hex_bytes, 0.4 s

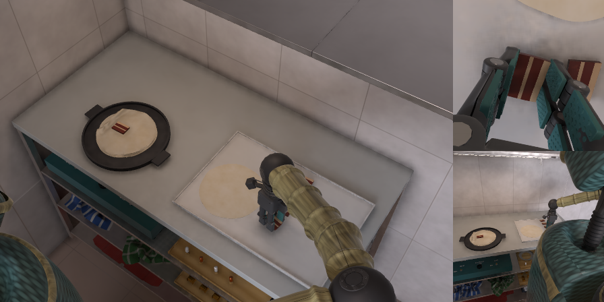R 114 1306 791, 0 100 0, 72 0 70, 31. Camera 1340, -1 78 62, 100 1 0

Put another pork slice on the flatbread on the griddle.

8D87D76C4800800801BB9
